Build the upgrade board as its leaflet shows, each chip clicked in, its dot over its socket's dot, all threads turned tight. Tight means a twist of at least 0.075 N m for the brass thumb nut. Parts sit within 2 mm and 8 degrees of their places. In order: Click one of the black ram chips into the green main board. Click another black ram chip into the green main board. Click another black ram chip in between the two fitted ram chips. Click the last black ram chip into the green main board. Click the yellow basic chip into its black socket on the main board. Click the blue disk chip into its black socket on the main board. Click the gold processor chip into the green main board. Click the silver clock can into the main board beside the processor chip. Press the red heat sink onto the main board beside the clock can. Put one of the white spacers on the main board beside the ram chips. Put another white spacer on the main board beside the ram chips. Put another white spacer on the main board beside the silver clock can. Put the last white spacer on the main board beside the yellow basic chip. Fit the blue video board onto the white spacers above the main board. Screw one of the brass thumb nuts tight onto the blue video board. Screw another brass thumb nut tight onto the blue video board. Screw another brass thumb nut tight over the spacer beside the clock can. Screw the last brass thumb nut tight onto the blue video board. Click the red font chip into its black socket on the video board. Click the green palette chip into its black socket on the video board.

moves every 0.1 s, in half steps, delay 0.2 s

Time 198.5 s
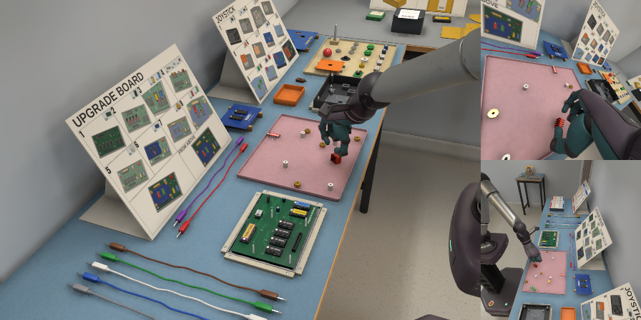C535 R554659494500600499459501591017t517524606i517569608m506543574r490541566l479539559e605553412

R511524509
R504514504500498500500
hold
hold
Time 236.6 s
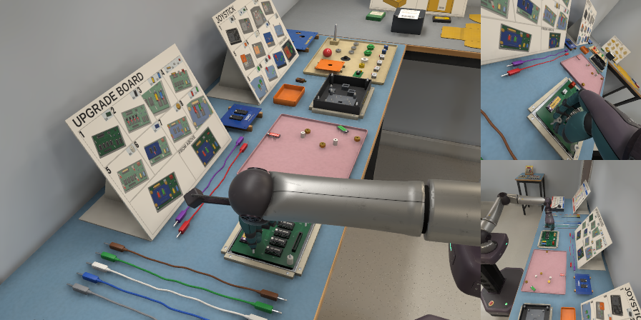C535 R501659417500600500513500599003t515537624i524555626m507554626r490543556l478541551e586600365

R502504502
R502506502
R502508502
R502512500
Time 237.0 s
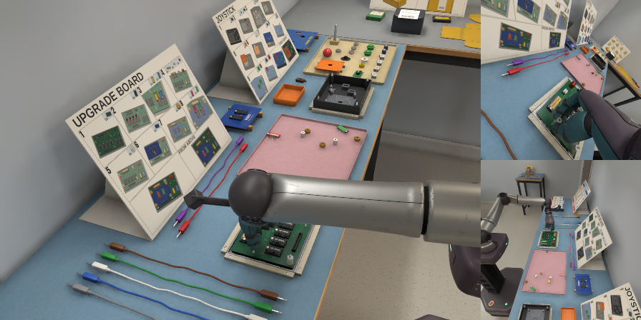C535 R501660417500600500513500599003t515537624i524555626m507554626r490543556l478541551e586601365

R502514500
R502514500
R502510502t501508498
R502508502
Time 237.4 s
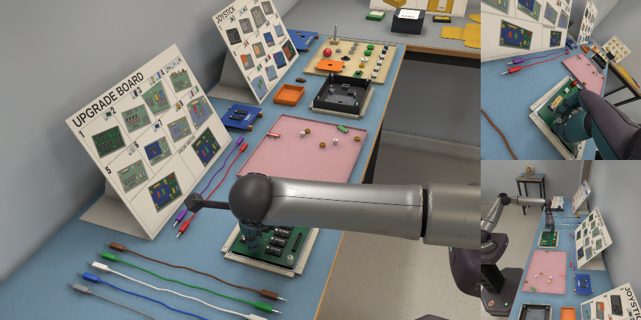C535 R501662417500600500513500599003t515537624i524555625m507554625r490543556l478541551e586602365

hold
R502504502t501504499i499498499m500498499
Rt500501500i500499500m500499500
Rt500498500i500502500m500502500
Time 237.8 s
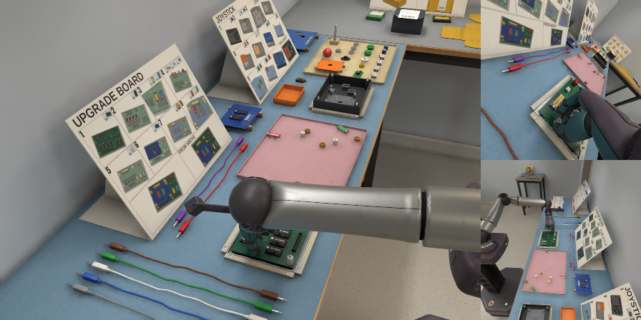C535 R501664417500600500513500599003t515537624i524555625m507554625r490543556l478541551e585602365

Rt500496500i500504500m500504500
Rt500494500i500509500m500510500r500499502l500499501
Rt500494500m500509500r500499504l500499503
Rt500498500i500505500m500505500l500498506
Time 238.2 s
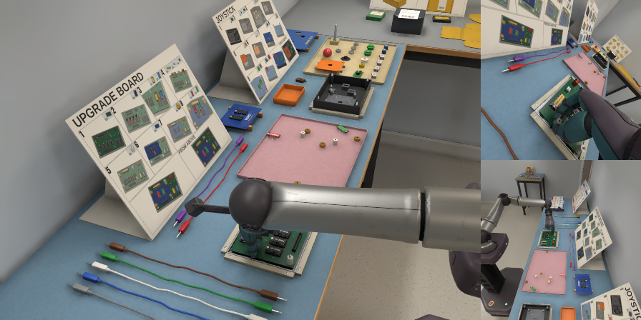C535 R501664417500600500513500599009t515533625i524557625m507557625r490543556l478541551e585602365

Rr500499506l501499505
hold
Rr500499505l501500502
Rr500499503l500500502
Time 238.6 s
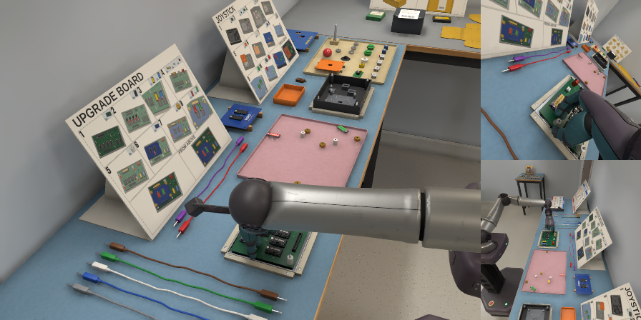C535 R501664417500600500513500599019t515530625i524564625m507564625r490541562l478539556e585602365

Rr500500502
Rr500500501l500500502
hold
R504496500
R504488500
R504478502
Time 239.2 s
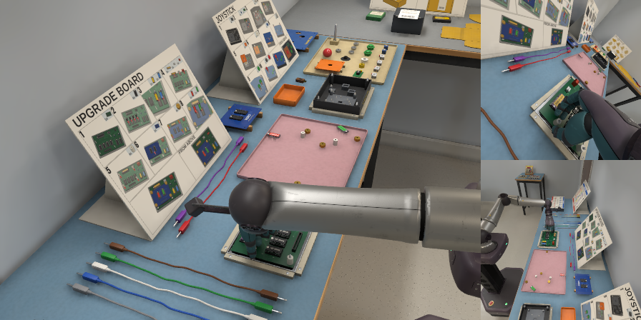C535 R501664417500600500513500599018t515530625i524564625m507564625r490540566l478539559e585602365

R509460513500496500500e508486502
R518448529500492500500t500499500m500501500
R534440556500482500500
R549442579500474500500
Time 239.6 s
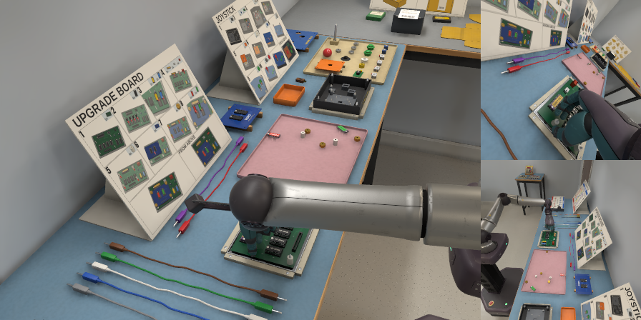C535 R502659418500600500511500599018t515530625i524564625m507564625r490540566l479539560e587600365

R560450600500468500500
R567458612500464500500
R571468618500462500500
R574474620502462500500e546422537
